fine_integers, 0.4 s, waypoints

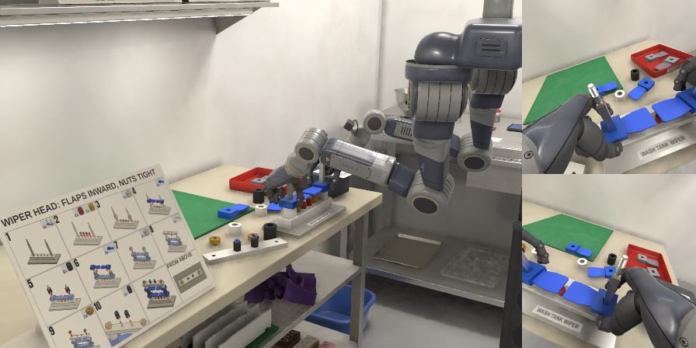R 522 -153 968, 1 40 -91, 100 -2 1, 52, tips 15 13 124, 23 81 126, 7 80 126, -10 40 62, -22 39 56. L 526 34 967, 1 -37 -93, -100 -4 0, 53, tips 15 -12 125, 24 -80 125, 7 -81 125, -10 -41 62, -22 -40 57. Base. Camera -304 1421 1509, 53 -80 -28, -83 -55 0
52213,-15335,96771,-20105,-19798,-4311,5249,1503,1296,12430,2338,8061,12556,665,8028,12573,-967,4008,6225,-2152,3939,5578,52583,3413,96738,20517,-19763,3966,5322,1505,-1239,12465,2408,-8045,12541,687,-8078,12525,-995,-4109,6227,-2153,-3965,5738,0,0,0

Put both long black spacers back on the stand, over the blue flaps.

52204,-15301,97787,-20106,-19801,-4311,5261,1517,1245,12431,2335,8096,12556,665,8013,12574,-966,4003,6486,-2146,3928,5915,52628,3453,97689,20517,-19761,3968,5248,1491,-1269,12466,2405,-8067,12542,688,-8087,12520,-1010,-4003,6574,-2103,-3919,5911,-7,-15,-4
